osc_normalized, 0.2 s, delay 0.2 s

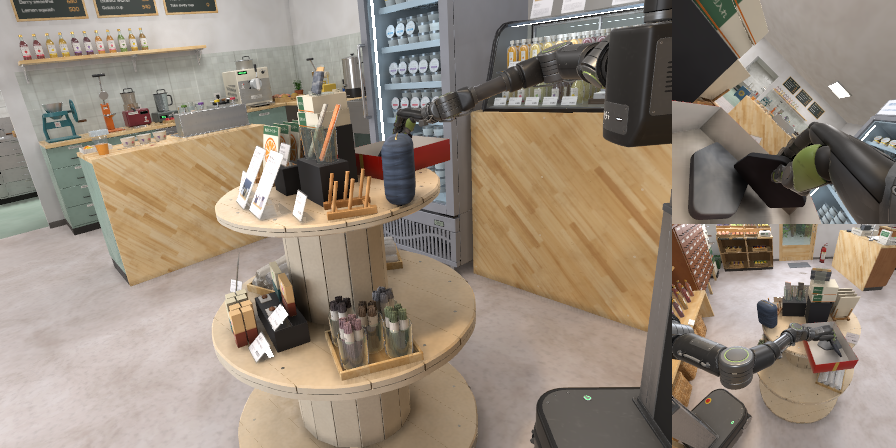R 548 -546 984, 42 -40 -82, 59 -56 58, 5, tips 16 39 113, 24 61 112, 7 59 115, -12 58 111, -28 58 99. Camera 531 968 1230, 16 -93 -34, -98 -13 -12

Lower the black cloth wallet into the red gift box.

[0.002, 0.002, 0.000, -0.006, 0.002, 0.000, 1.00, 0.000, 0.000, 0.000, 0.000, 0.000, 0.000, 0.000, 0.000, 0.000, 0.000, 0.000, 0.000, 0.000, 0.000, 0.000]
